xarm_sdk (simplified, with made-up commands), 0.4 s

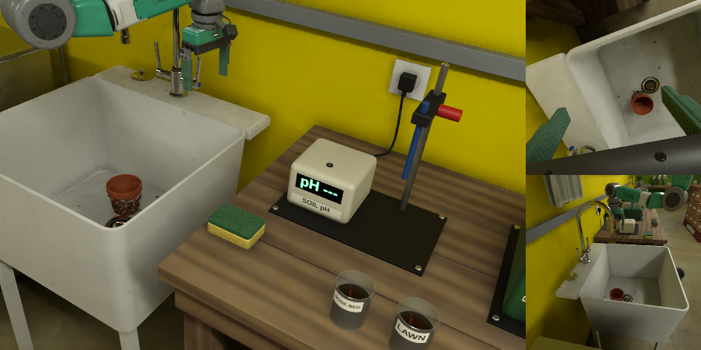R 91 -370 471, 0 0 -100, -48 88 0, 110. Base. Camera -927 -13 945, 73 -38 -57, -41 -91 8
arm.set_servo_cartesian([91.1, -370.1, 471.4, 180.0, 0.1, -151.2])
arm.set_gripper_position(850)
base.move(0.0, 0.0, 0.0)

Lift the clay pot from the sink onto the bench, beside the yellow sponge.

arm.set_servo_cartesian([91.1, -370.2, 426.5, 180.1, 0.0, -151.2])
